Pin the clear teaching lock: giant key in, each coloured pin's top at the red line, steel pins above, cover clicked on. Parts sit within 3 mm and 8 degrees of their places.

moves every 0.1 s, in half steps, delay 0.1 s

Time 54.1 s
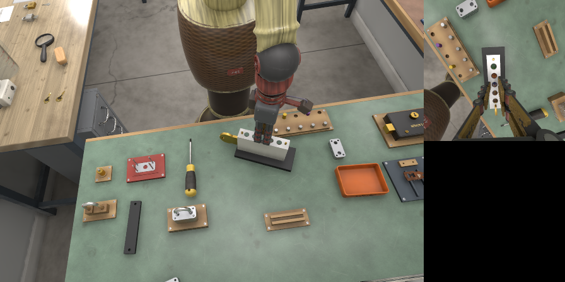C560 R524657343500600499465499406019e514502403

hold
hold
R503472505500498500505
R514450513500496500500
R540456534500484500500
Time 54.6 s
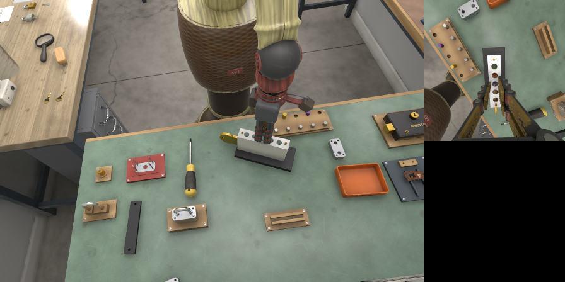C560 R524654344500600499466499406019e514501405

R566482556500472500500
R585498566502466500500
R589502566502464498500
R587508568502464498500
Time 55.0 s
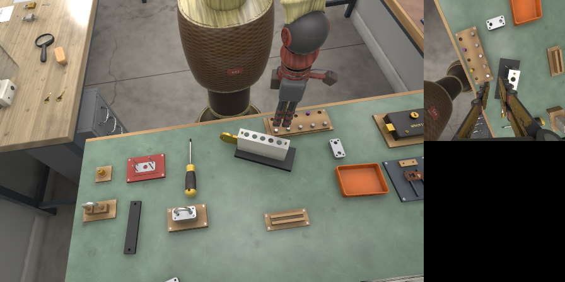C560 R539651355499600499486499401024e520496413

R581514565502464498500
R576528562500472498500
R570544557500484498500
R558562548502492498500
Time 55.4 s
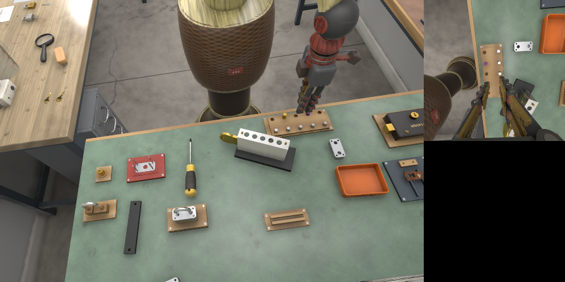C560 R557656368499600499508499400024e530497417

R544568535
R524566523
R510558512
R501546504
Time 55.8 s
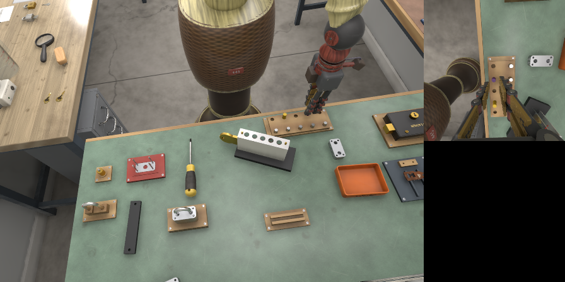C560 R566670375499600500511500401024e541505413

R497536504
R498520502
hold
hold
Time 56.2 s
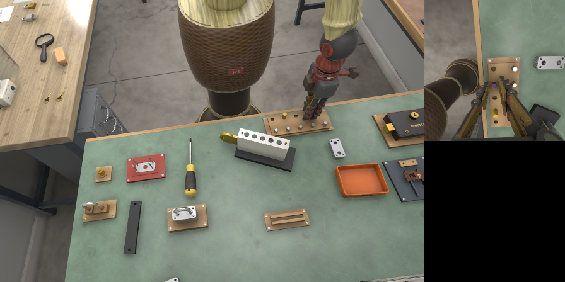C560 R566677375500600500510501401024e544511408

R497498504498500500476
hold
R498496502
hold
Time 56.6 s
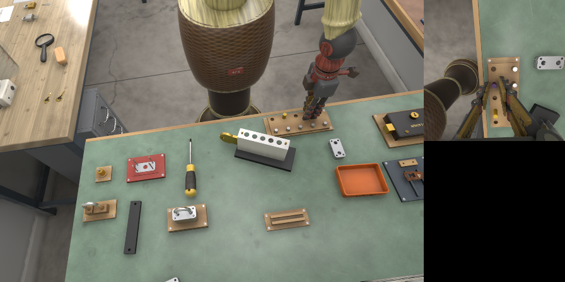C560 R566677375500600500510500401021e544511409

hold
hold
hold
hold
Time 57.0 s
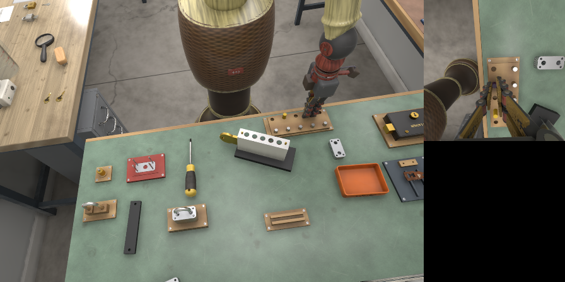C560 R566677375500600500510500401010e544511409

hold
hold
R496474499
R494446497
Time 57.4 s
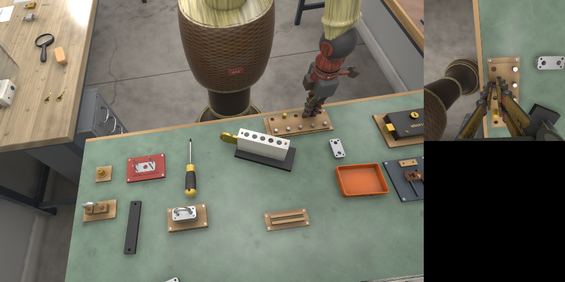C560 R566677375500600500511500401009e544511408

R487418493
R475404491
R460404478502504500500
R441418466502510500500
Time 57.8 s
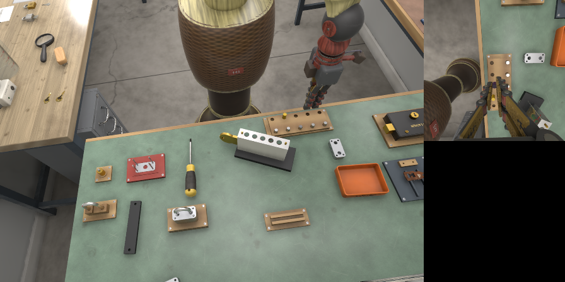C560 R562660373500600499510499401009e537501416

R425446455502520500500
R412470448500530502500
R407488445500534502500
R405496443498534502500
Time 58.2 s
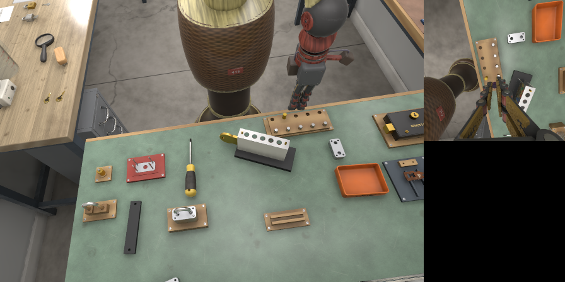C560 R546650363501600500493500400009e525494419

R404498447498534502500
R408498449498532502500
R421502456500524502500
R436508465500516502500
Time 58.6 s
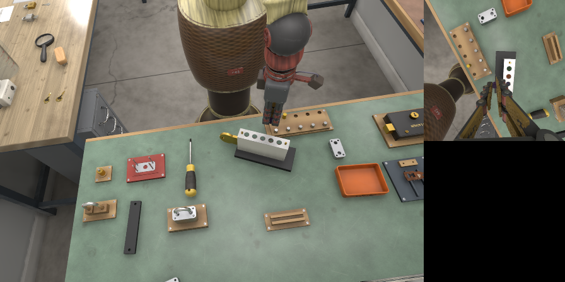C560 R527650351501600499470500404009e515496414

R452510472
R465510481
R480506490
hold
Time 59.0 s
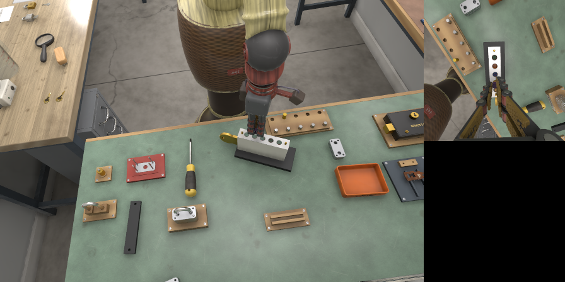C560 R518652346500600499466500406009e510498409

R497496504
hold
hold
hold
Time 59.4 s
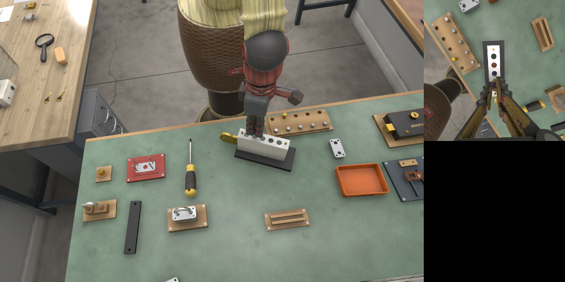C560 R518652346500600499466499406009e510499408

hold
hold
hold
R498508502
R498520502
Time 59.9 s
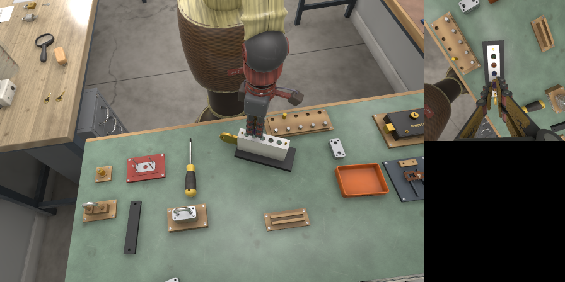C560 R518652346500600499466499406009e510499408

R498524500500502500500
R498518500
R498510502
hold
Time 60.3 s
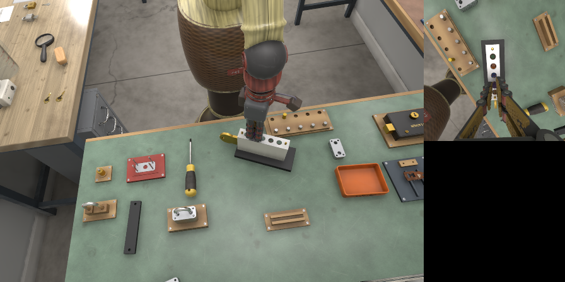C560 R518657346500600500465500406009e510501405

hold
hold
R498496502500500500510
hold
hold
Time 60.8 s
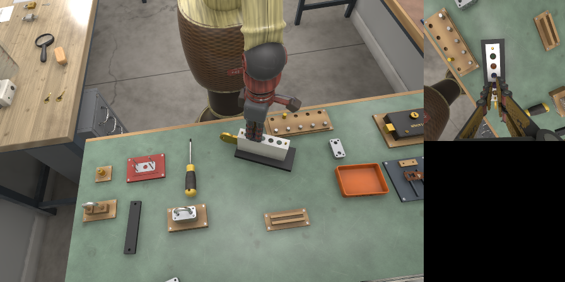C560 R518658346500600500465500406009e510502405

hold
hold
hold
hold
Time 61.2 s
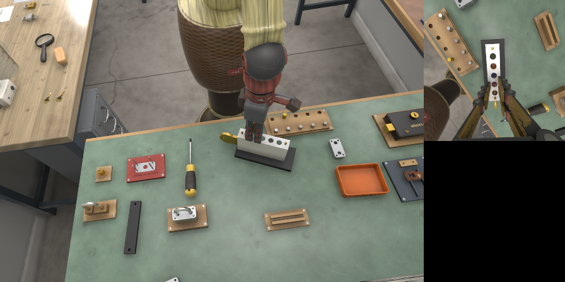C560 R518658345500600500465499406019e510502405

hold
hold
R501472504498500500505
R506452509500496500500
R523458527500484500500
